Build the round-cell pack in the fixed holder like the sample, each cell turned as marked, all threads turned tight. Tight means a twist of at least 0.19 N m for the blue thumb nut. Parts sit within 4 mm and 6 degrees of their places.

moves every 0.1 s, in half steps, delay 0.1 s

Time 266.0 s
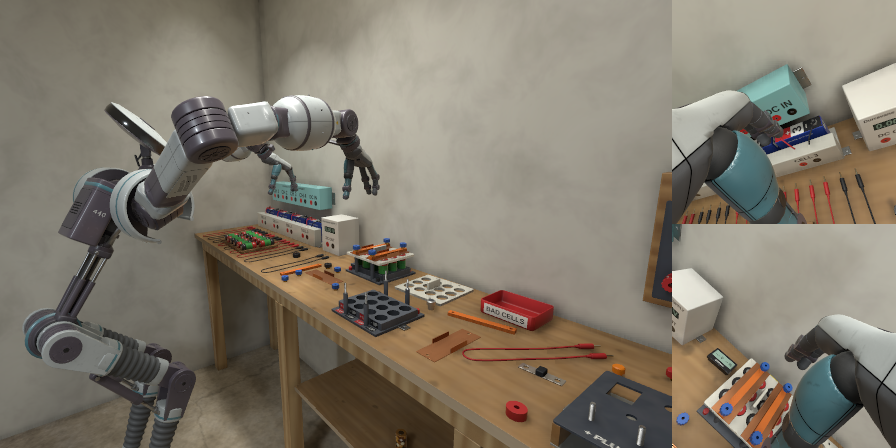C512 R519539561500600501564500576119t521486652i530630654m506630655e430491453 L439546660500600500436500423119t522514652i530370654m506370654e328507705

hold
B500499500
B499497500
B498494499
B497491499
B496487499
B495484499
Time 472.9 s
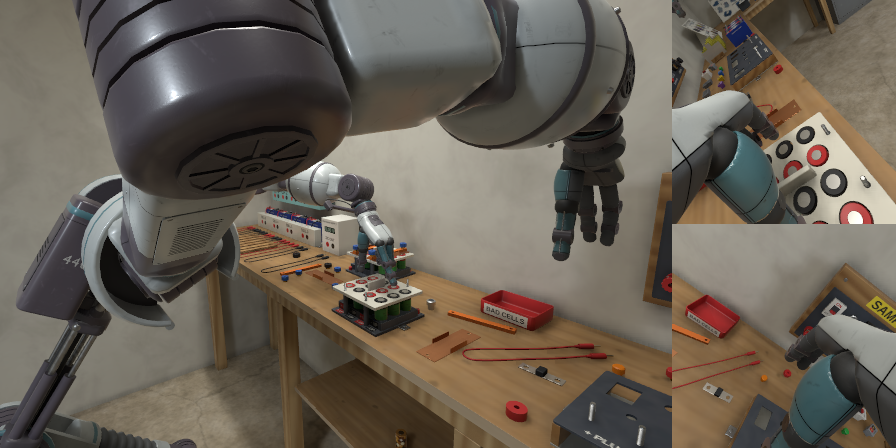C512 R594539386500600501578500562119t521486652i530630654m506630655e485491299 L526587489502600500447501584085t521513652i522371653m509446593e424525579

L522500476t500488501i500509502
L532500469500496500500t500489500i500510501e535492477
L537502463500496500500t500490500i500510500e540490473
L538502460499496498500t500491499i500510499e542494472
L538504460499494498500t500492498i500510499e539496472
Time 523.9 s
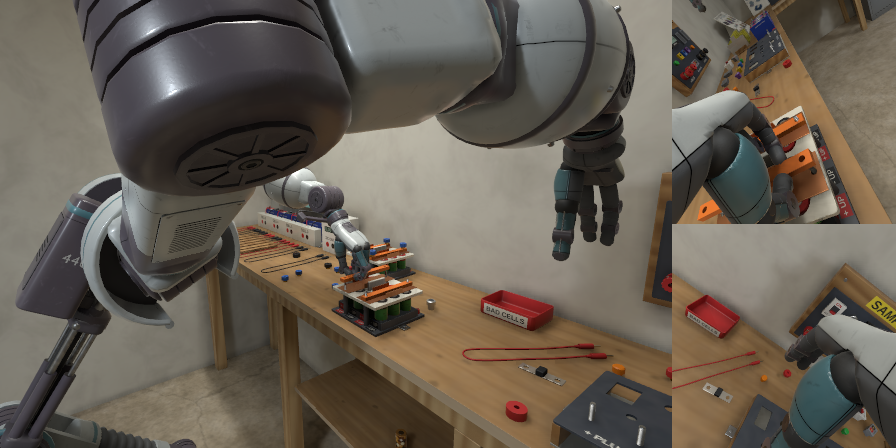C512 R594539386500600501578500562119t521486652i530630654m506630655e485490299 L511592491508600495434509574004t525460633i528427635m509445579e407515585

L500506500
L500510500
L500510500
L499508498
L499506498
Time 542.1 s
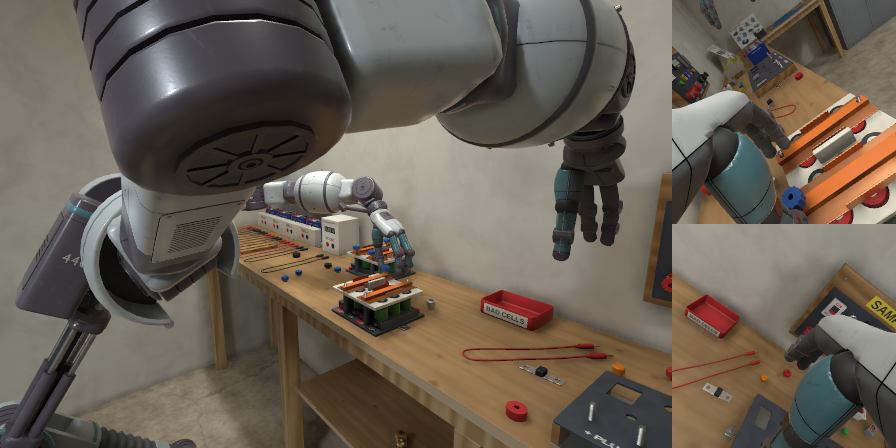C512 R594539386500600501578500562119t521486652i530630654m506630655e485490299 L539586503509599486448517584085t521498652i534392655m509392655e422538581

Lt500506502i500489500m500489500
L503500500t500507501i500490500m500489500
Lt500504501i500493500
L500500500
L500500497500498500500
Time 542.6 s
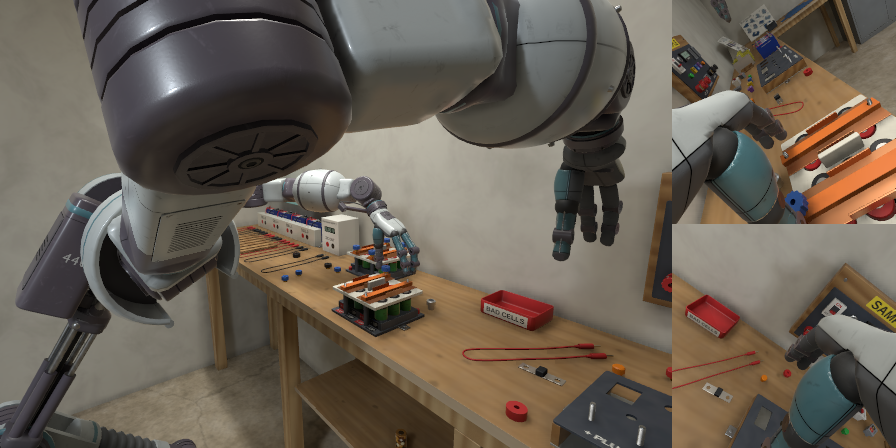C512 R594539386500600501578500562119t521486652i530630654m506630655e485490299 L539586502509599486445517582111t521508653i534376655m509376655e422538581

L502500493
L512500489499498498500
L529500489
L542502486
L539502476e538492477
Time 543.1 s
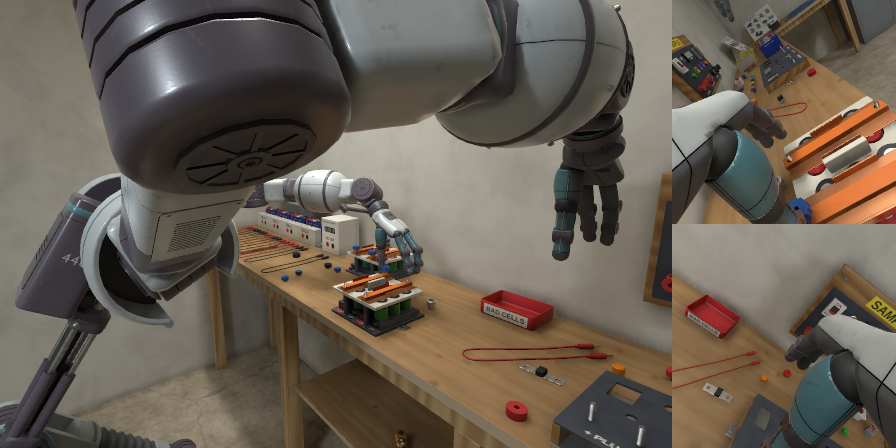C512 R594539386500600501578500562119t521486652i530630654m506630655e485490299 L542586501510598486444518581113t522509653i534376655m509376655e424538579

L528502464e536490478
L508500457t502492502
L486500458t505492503
L467498472t508494502
L456500490t510499501
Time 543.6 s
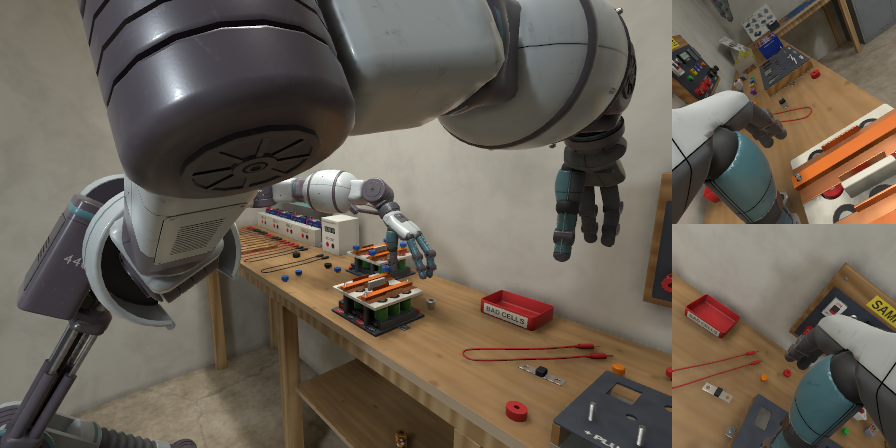C512 R594539386500600501578500562119t521486652i530630654m506630655e485490299 L547586492510599486445517581108t515504654i534376655m509376655e431537576

L459500515t509502500
L472502533t505506499e469498518
L494502542t501507498
L514502539t497508498
L530504528t493507498
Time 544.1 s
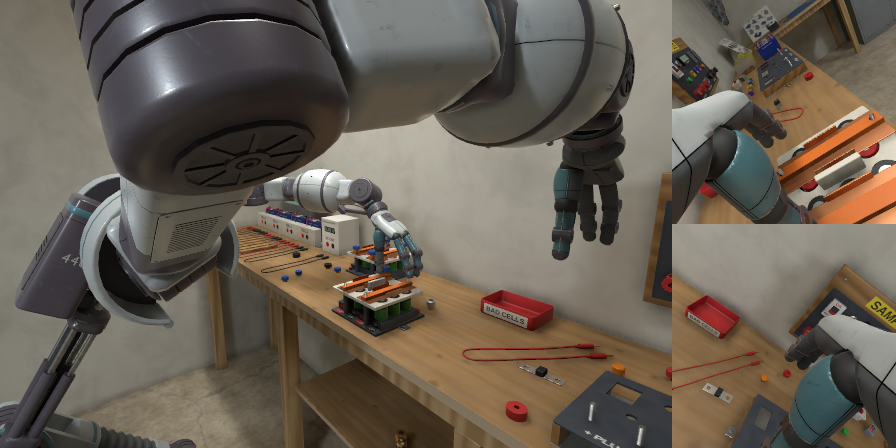C512 R594539386500600501578499562119t521486652i530630654m506630655e485490299 L540586496511598486444518581107t530503655i534376655m509376655e424536580

L541500509t490504499
L539500486t489498500
L528502467t491493502e530488480
L506502458t496490503e522488486
L486500458t501489503e505488496
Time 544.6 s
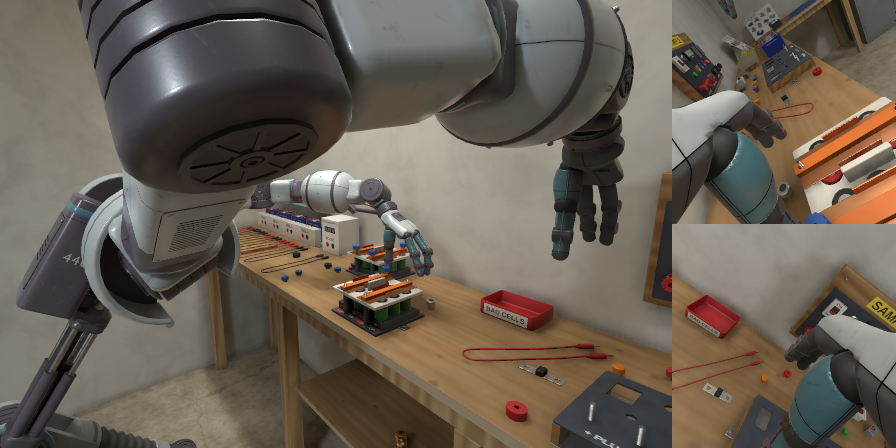C512 R594539387500600501578500562119t521486652i530630654m506630655e485490299 L548587496510598486444517581119t515515651i534376655m509376655e431537575

L467500472t506491503e484490509
L457496492500498500500t510496502e469488518
L459500515t511502501
L471502531t508507499
L492504543t505512498
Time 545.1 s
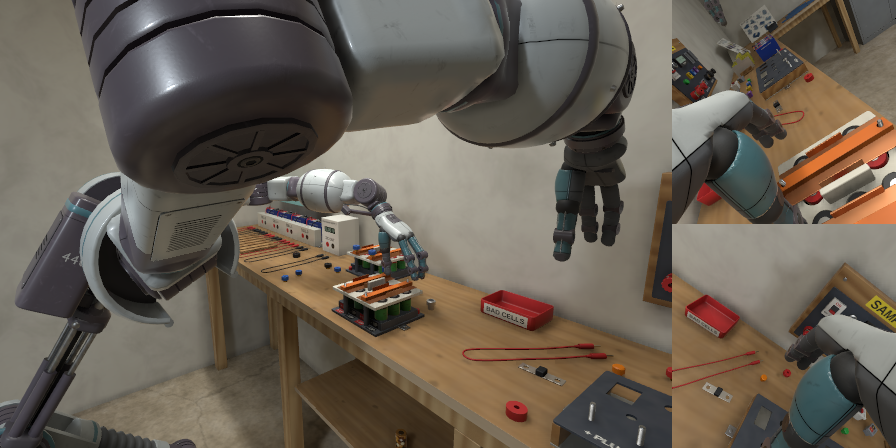C512 R594539386500600501578499562119t521486652i530630654m506630655e485490298 L542586492510598486444517581099t520496656i534376655m509376655e427535578

L514502542t499513497
L531502529t494511497
L541502509t490507498e528502484
L539502486t489501499e535496480
L529500469t490495501
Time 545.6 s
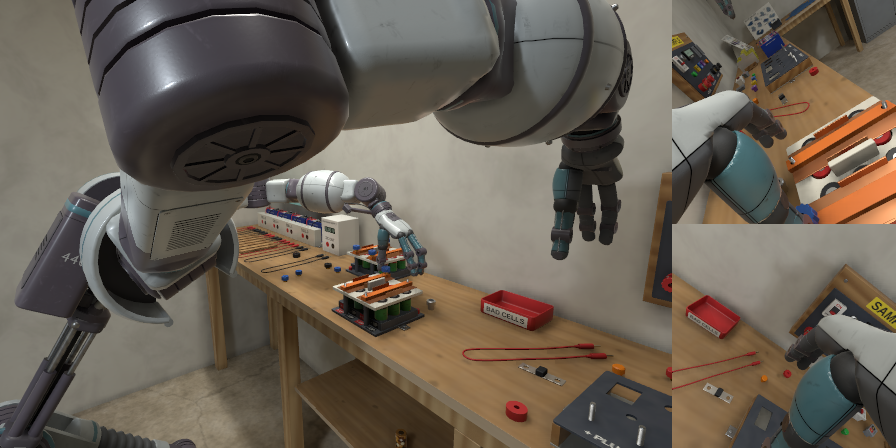C512 R594539387500600501578500562119t521486652i530630654m506630655e485490299 L545587500510598486443517580119t528517651i534376655m509376655e427538578

L508498460t495490503
L486500458t500488504
L469500471t506488504
L457500489t512493503e473490517
L457500512t515499501e462492523
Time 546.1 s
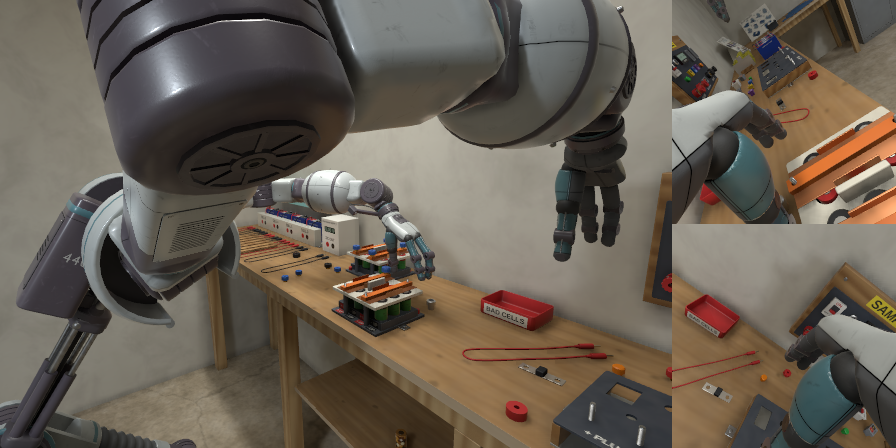C512 R594539386500600501578500562119t521486652i530630654m506630655e485490299 L545587491510599486445517582105t510501653i534376655m509376655e429536577

L468502531t512506499e465500520
L492500543t507511498e473502515
L512504543t501514498
L531504529t496512498
L541504512t491509498
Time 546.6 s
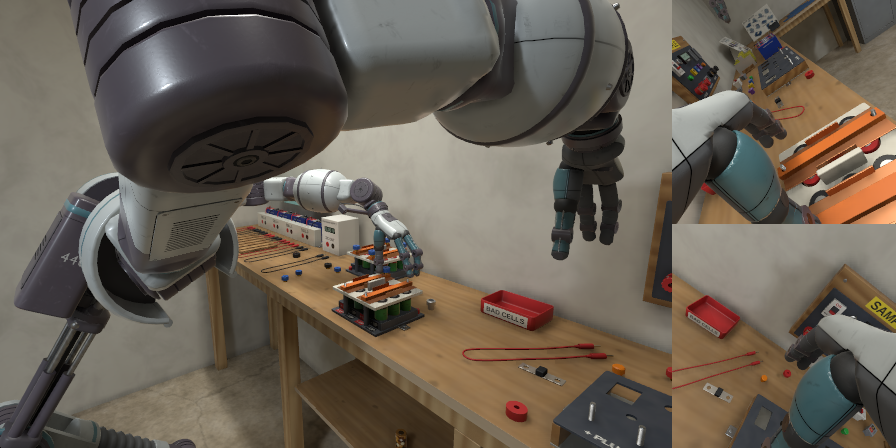C512 R594539386500600501578499562119t521486652i530630654m506630655e485490299 L541587499510598486443517580111t533508653i534376655m509376655e425537579

L541502488t490502499
L529502469t489495501
L508500457t492489503e521494487
L486500453t498487504e505486496
L461500457t505486505e484484509
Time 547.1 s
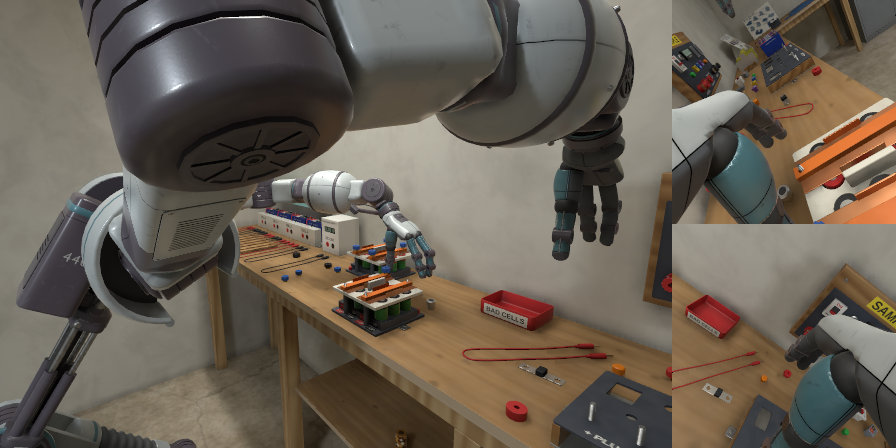C512 R594539387500600501578500562119t521486652i530630654m506630655e485490299 L548587494510599486444517581119t511516649i534376655m509376655e432537575

L446500470t511490504e467482519
L440502507t516497503
L457496546t507502500
L490500564t502504499
L518504561t500504499e486512508
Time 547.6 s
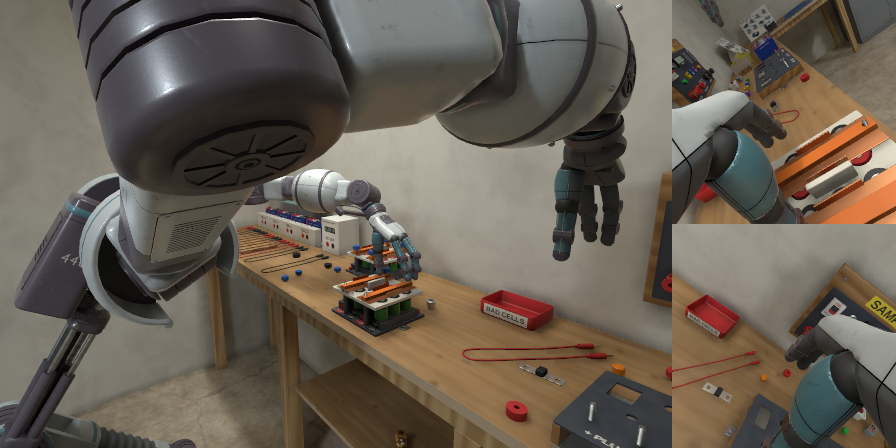C512 R594539386500600501578499562119t521486652i530630654m506630655e485490299 L537587496511598486444517581108t522505654i534376655m509376655e422537581

L519504536e498506501
hold
Lt500501500
hold
hold
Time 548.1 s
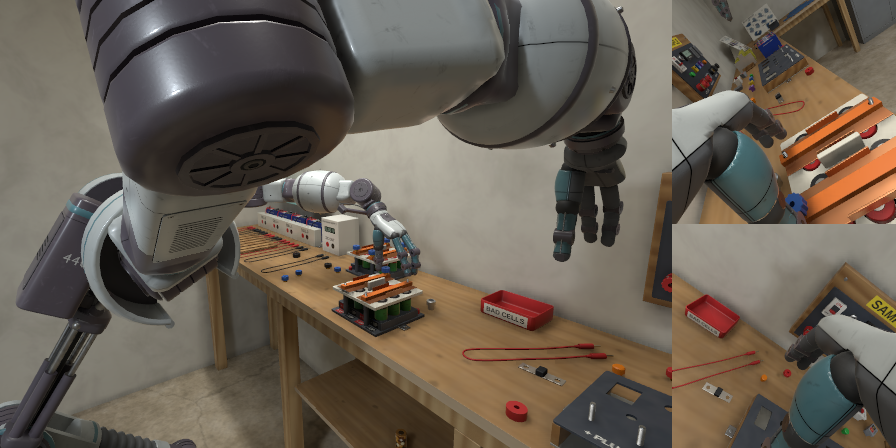C512 R594539386500600501578500562119t521486652i530630654m506630655e485490299 L539587502510599486444517581112t522508653i534376655m509376655e422537581

L501500502
L503502500
hold
L500500500
hold
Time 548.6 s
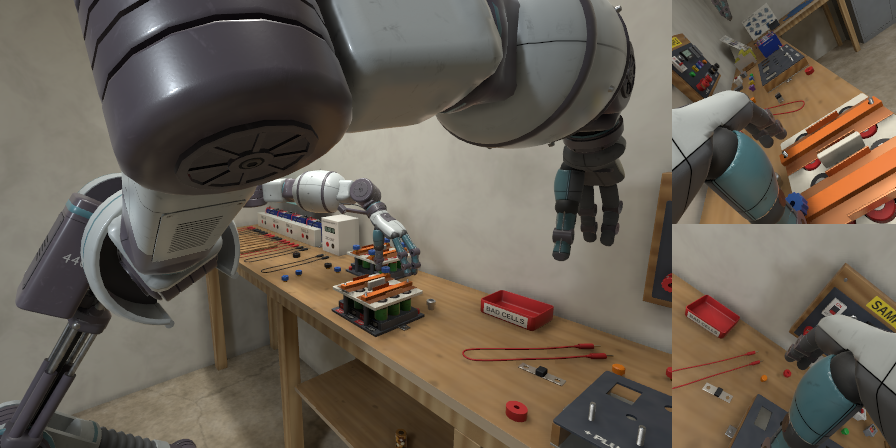C512 R594539386500600501578500562119t521486652i530630654m506630655e485490299 L540587502510599486444517581112t522509653i534376655m509376655e422538581

hold
hold
L500492500
L498484501t500499500i500501500m500501500
L488474511t500495500i500504500m500505500
L473472525t500492500i500507500m500508500
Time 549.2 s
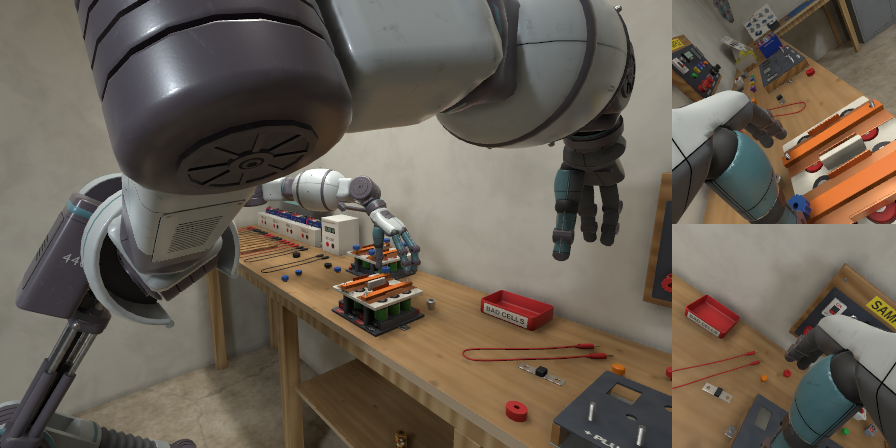C512 R594539386500600501578500562119t521486652i530630654m506630655e485490299 L539585502510599486444517581111t522508653i534376655m509376655e422537581

L453480544503500500500t500490500i500509500m500510500e446484525
L435494560504500502500t500490500i500510500m500511500e428486530
L422508572504500505500t500490500i500510500m500511500e418502533
L417518576504500505500t500490500i500510500m500511500e408508533
L415526577504500505500t500490500i500510500m500511500e405514530
